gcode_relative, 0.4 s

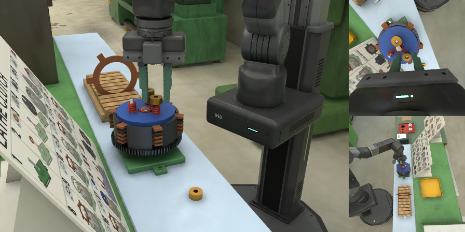R 564 80 143, 0 0 -100, -66 75 0, 31. Base. Camera 1024 593 429, -64 -64 -43, -71 70 0

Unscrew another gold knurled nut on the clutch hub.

G91 G1 X0.2 Y-0.3 Z0.4 A0.1 B0.0 C-8.2 S16.7
